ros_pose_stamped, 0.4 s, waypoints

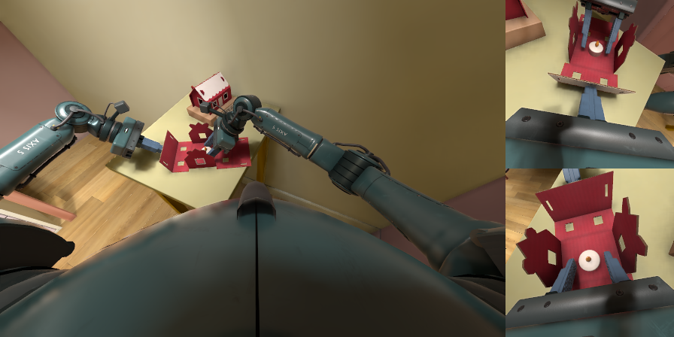R 466 157 17, -8 66 -75, 99 13 0, 52. L 450 292 37, 8 -74 -67, -99 -12 1, 0. Base. Camera 100 0 450, 57 1 -82, 2 -100 0
right_pose: {position: {x: 0.4665, y: 0.1568, z: 0.0172}, orientation: {x: -0.618, y: -0.703, z: -0.235, w: 0.264}}
right_gripper: {position: 0.0521}
left_pose: {position: {x: 0.4498, y: 0.2920, z: 0.0371}, orientation: {x: 0.685, y: -0.606, z: 0.301, w: 0.271}}
left_gripper: {position: 0.0000}
base: {forward: 0.0000, left: 0.0000, turn_left: 0.000}

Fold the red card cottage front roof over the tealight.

right_pose: {position: {x: 0.4653, y: 0.1581, z: 0.0073}, orientation: {x: -0.619, y: -0.704, z: -0.232, w: 0.261}}
left_pose: {position: {x: 0.4498, y: 0.2920, z: 0.0156}, orientation: {x: 0.692, y: -0.612, z: 0.284, w: 0.258}}
base: {forward: 0.0000, left: -0.0001, turn_left: 0.000}
